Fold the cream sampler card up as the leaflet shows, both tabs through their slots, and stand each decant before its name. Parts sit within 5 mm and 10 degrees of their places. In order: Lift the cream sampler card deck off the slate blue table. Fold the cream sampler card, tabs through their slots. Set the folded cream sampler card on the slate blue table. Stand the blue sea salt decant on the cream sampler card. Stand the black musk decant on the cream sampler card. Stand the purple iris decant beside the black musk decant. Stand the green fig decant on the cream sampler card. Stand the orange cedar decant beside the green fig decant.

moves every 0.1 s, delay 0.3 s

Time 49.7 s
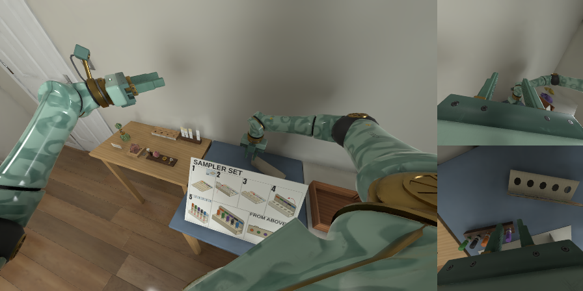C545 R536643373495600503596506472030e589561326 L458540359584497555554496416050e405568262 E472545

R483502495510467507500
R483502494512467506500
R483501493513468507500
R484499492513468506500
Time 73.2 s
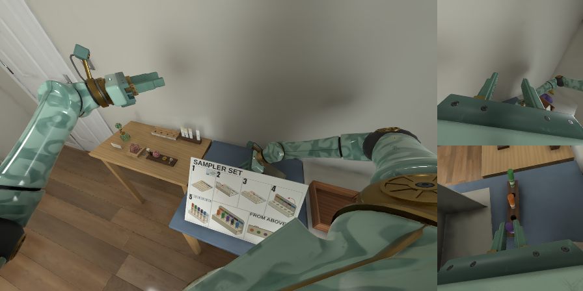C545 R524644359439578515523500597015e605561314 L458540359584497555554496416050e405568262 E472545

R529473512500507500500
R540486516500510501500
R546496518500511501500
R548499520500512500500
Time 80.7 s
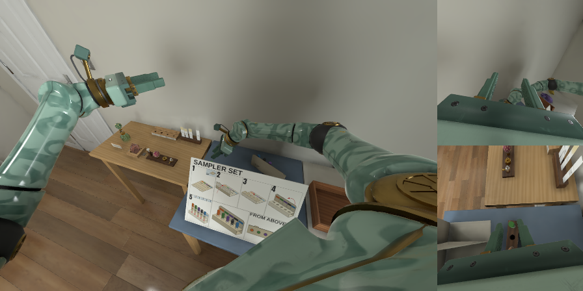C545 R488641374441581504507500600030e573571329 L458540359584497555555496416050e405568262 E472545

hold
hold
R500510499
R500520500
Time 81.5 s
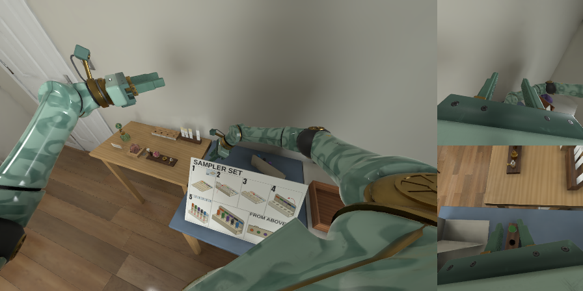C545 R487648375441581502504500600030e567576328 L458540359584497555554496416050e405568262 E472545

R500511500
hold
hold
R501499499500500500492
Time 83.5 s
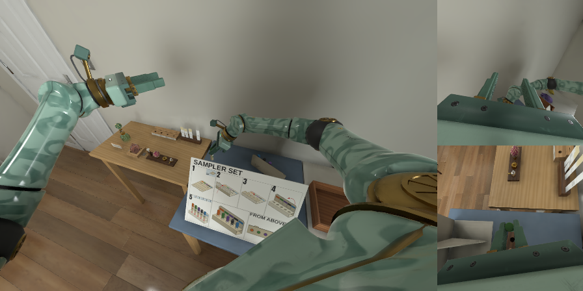C545 R491630375442581504506500600015e578565330 L458540359584497555554496416050e405568262 E472545

R553499497500507500500
R553499497500506500500
R553499497500506500500
R553499497499507500500
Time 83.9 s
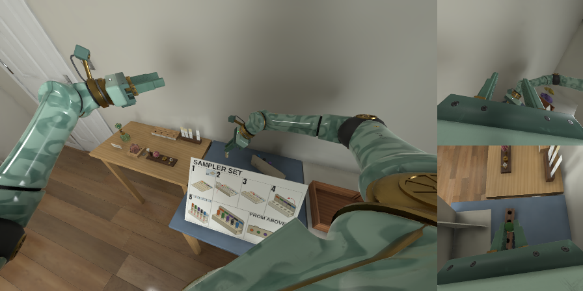C545 R513627374442581510516500599015e596559323 L458540359584497555554496416050e405568262 E472545

R553499497499507500500
R553499497500507500500
R553499497500507500500
R553499497500507500500
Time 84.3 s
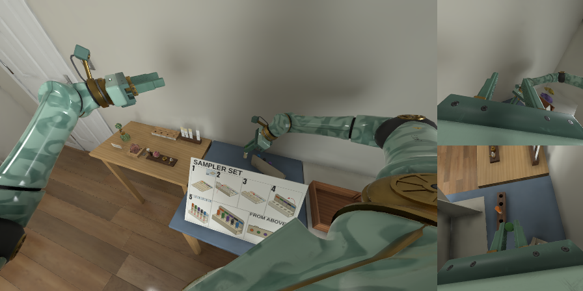C545 R536627373444581515526500597015e609553313 L458540359584497555554496416050e405568262 E472545

R553499497500507500500
R551501496500506500500
R542510496500505500500
R531521496500505500500
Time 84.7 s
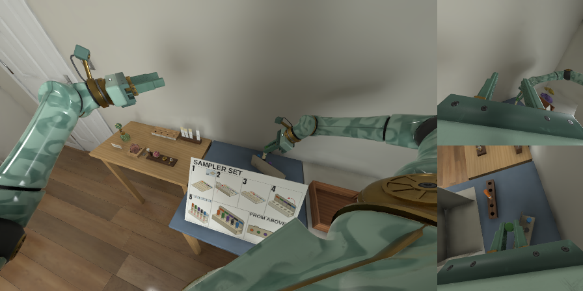C545 R559627372445581521536500593015e617545305 L458540359584497555554496416050e405568262 E472545

R516530495
R503535495
R497533496
R497526496
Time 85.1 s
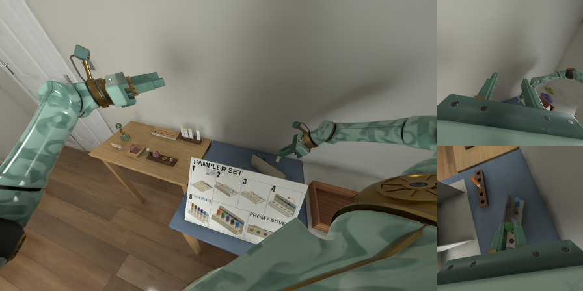C545 R573635371447581524542500591015e618545303 L458540359584497555554496416050e405568262 E472545

R498515497
R499506499
R500502499
hold
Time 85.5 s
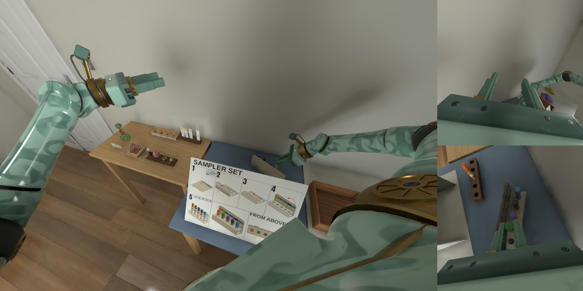C545 R572646369447581524542500591015e615551306 L458540359584497555554496416050e405568262 E472545

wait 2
R500500500
R500503499
R500505499
R500505499
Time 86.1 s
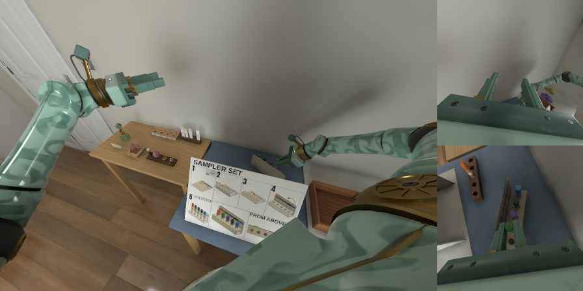C545 R572647369447581525542500591015e615552306 L458540359584497555554496416050e405568262 E472545

R500504499
R500504499
R500505499
R500505500
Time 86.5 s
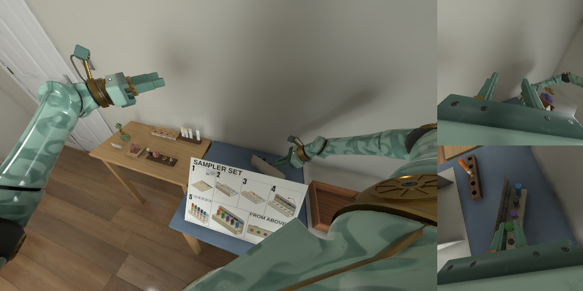C545 R572649369447581524542500591015e615553306 L458540359584497555554496416050e405568262 E472545

R500505500
R500505499
R500505499
R501505500
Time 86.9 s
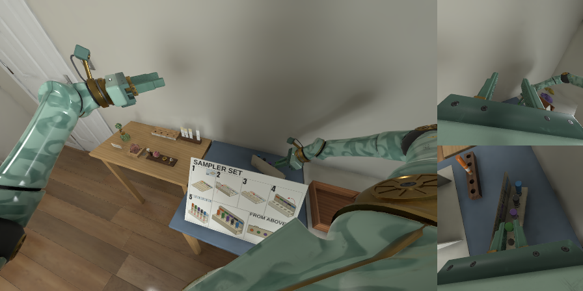C545 R572652369447581525542500591015e614555307 L458540359584497555554496416050e405568262 E472545

R500505500
R500505499
R500505499e497501504
R500505499e497501504
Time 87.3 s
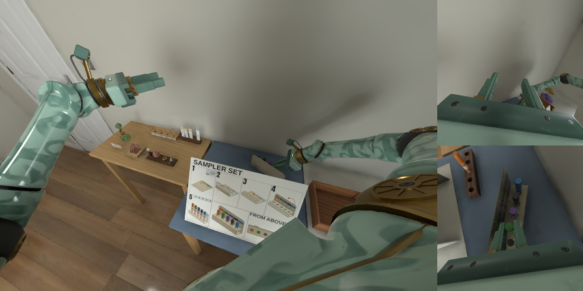C545 R572654369447581524542500591015e613557307 L458540359584497555554496416050e405568262 E472545

R500504500
R500505500
R500505500
R500505499
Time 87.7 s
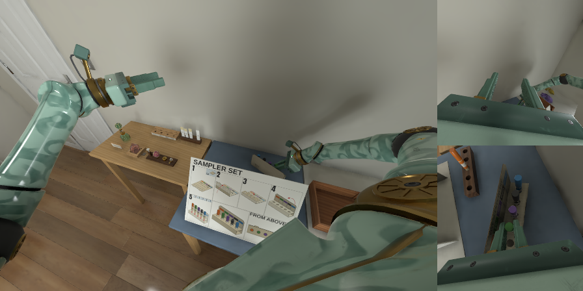C545 R572656369447581524542500591015e612558308 L458539359584497555554496416050e405568262 E472545

R500505499
R500505500
R500499500
hold
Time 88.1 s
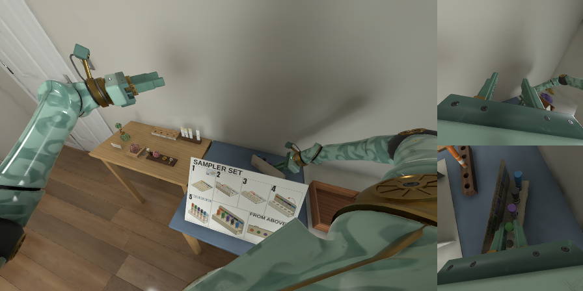C545 R572659369447581524542500591015e611560308 L458539359584497555554496416050e405568262 E472545

hold
R500500499
hold
hold
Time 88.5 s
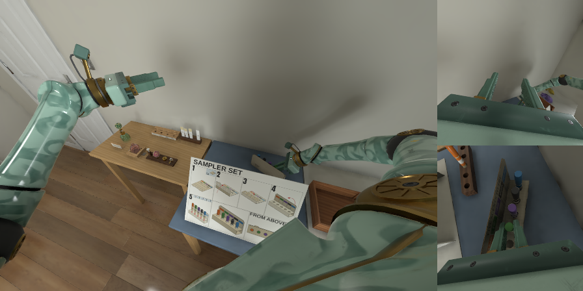C545 R572659369447581524542500591015e611559308 L458540359584497555554496416050e405568261 E472545

R501500500500500500510
R501499500500500500507
R500498500
R502490498
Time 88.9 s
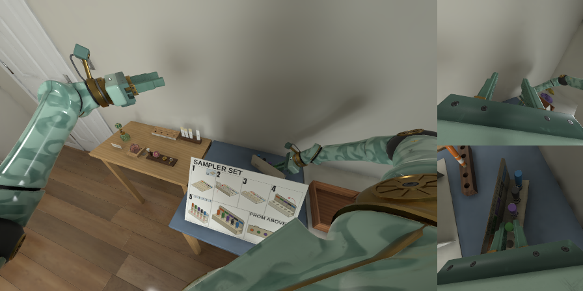C545 R572659369447581524542500591016e611559308 L458539359584497555554496416050e405568262 E472545

R505479497
R507469497
R508463497500500500508
R503459497500499500500
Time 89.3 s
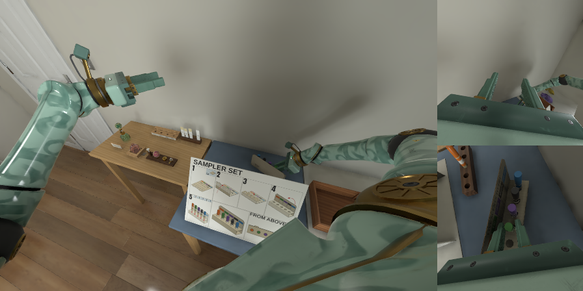C545 R573656368447581525542500591022e613556307 L458539359584497555554496416050e405568262 E472545

R494459497500497500500
R473474498500495501500
R451491501500493501500
R440499502499492500500
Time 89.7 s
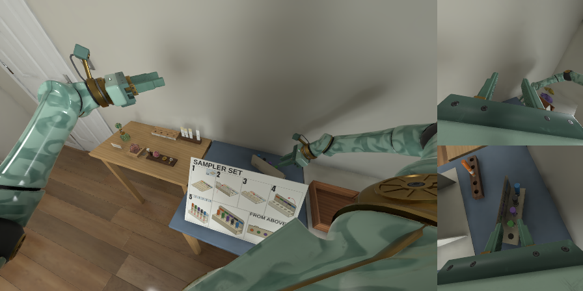C545 R575639367447581524542500591030e619544302 L458539359584497555554496416050e405568262 E472545

R439499501499492500500
R439498501500493500500
R440499501501493500500
R440500501501492500500
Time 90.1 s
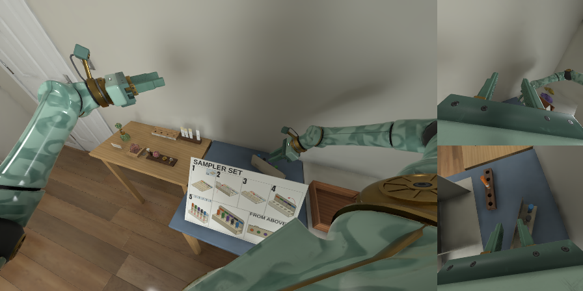C545 R554635367445581518532500595030e615549307 L458540359584497555554496416050e405568262 E472545

R441501501500492500500e470516525
R443505500500491500500
R446509500500490501500
R461513499500491501500
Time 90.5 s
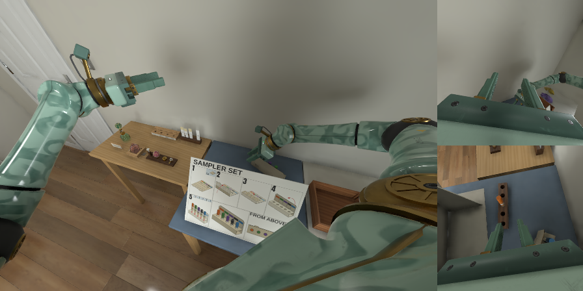C545 R528635367443581512521500598030e603558317 L458539359584497555554496416050e405568262 E472545

R477515499500493500500
R490512499500495500500
R496506499
hold
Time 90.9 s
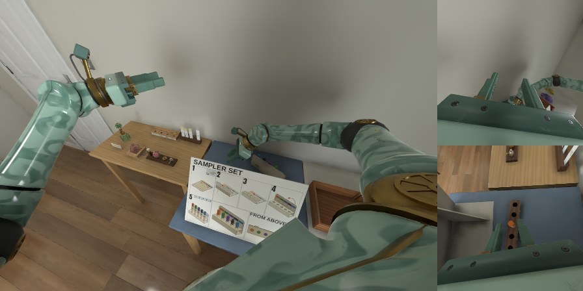C545 R507641367442581503506501600030e590565324 L458539359584497555555496416050e405568262 E472545

hold
hold
R500509499
R500519499501501500500
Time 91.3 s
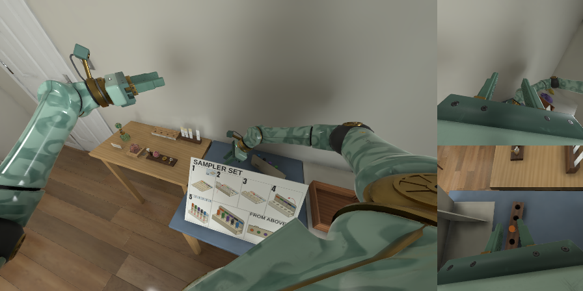C545 R506642367441581502504500600030e589566325 L458539359584497555554496416050e405568262 E472545

R500523499
R501523499500501500500
R500522499
R500518499
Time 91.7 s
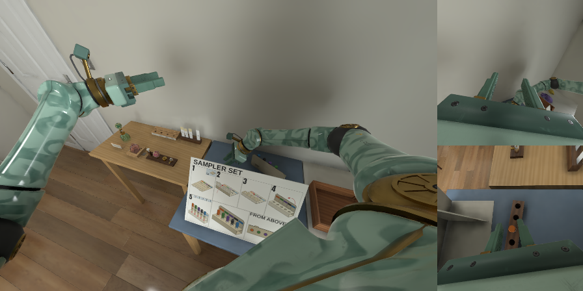C545 R506648367441581503504500600030e587570324 L458539359584497555554496416050e405568262 E472545

R501511499
hold
hold
R500499499500500500492
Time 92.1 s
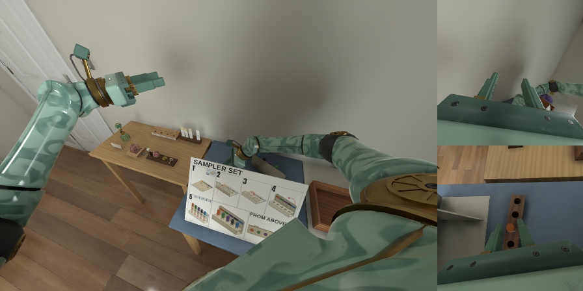C545 R506656366441581503505500600030e584574323 L458539359584497555554496416050e405568262 E472545

hold
R500500500500500500492
hold
R500500499500500500493
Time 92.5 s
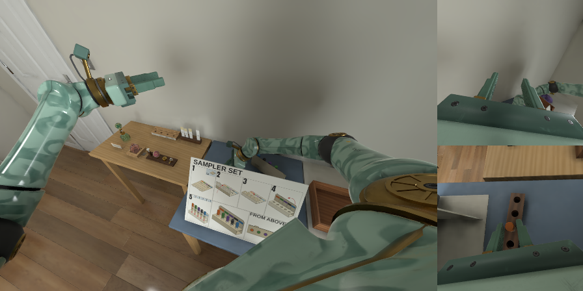C545 R506657366441581503505500600022e584574323 L458539359584497555554496416050e405568262 E472545

hold
R500498500500500500494
R500489500
R500477500
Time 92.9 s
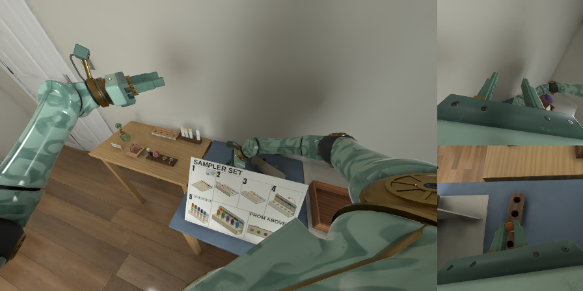C545 R506657367441581503505500600015e584574323 L458539359584497555554496416050e405568262 E472545

R500466500
R500459499
R501453500
R505452500
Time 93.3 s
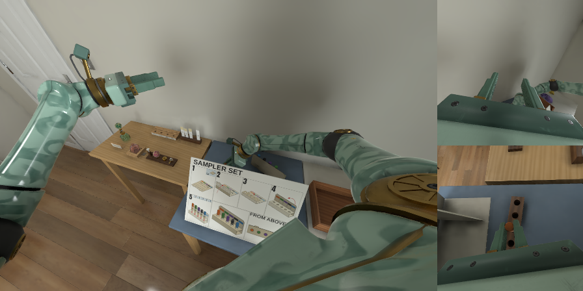C545 R506648367441581503505500600015e587569324 L458539359584497555554496416050e405568262 E472545

R520462501499502500500
R537475501498505501500
R548488501497506501500
R552496501497507501500
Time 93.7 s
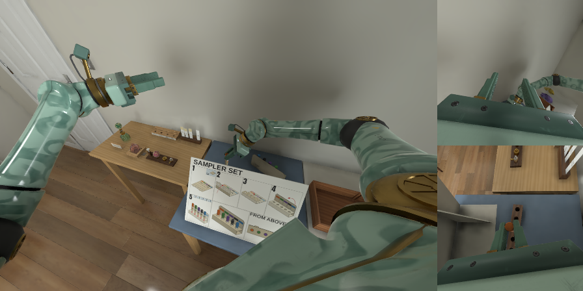C545 R510629367442581504507500600015e596559323 L458539359584497555554496416050e405568262 E472545

R553500500498507500500
R552501500499507500500
R552501499500507500500
R553501498500508500500
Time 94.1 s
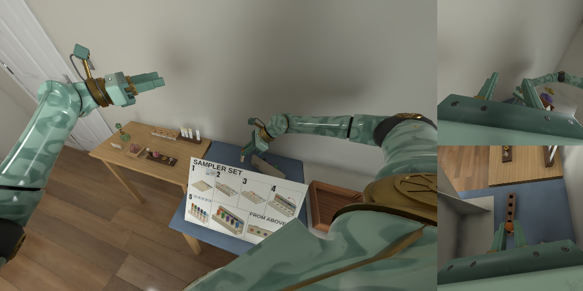C545 R532626367441581507517504598015e608553314 L458539359584497555554496416050e405568262 E472545

R553500497501508499500
R553500496501508499500
R552500495501509499500
R551502494502509499500
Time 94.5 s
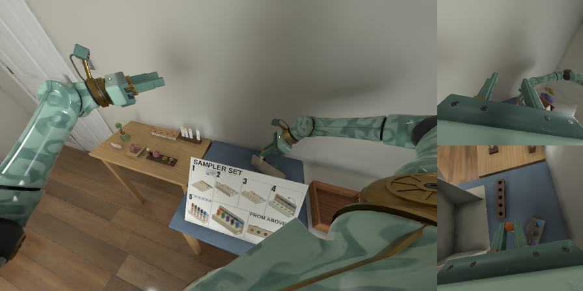C545 R555627367443581514528503596015e617545305 L458539359584497555554496416050e405568262 E472545

R543511493502507499500
R531521493501505499500
R515531494501503499500
R502536495
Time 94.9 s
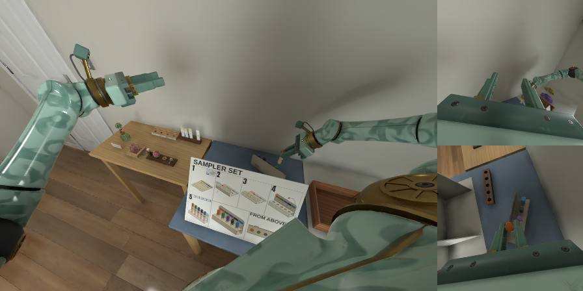C545 R578630365446581524541501591015e621538299 L458539359584497555554496416050e405568262 E472545

R497533495
R497526496
R498515497
R499506499
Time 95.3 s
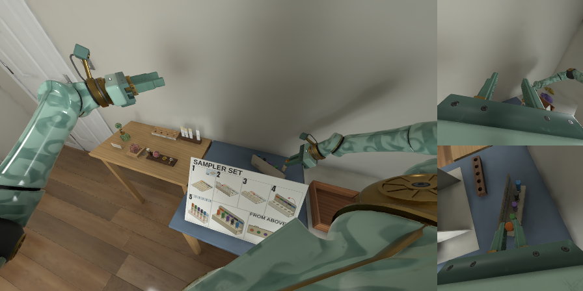C545 R579643363447581525542500591015e619545302 L458539359584497555554496416050e405568262 E472545

R499501499
hold
hold
hold
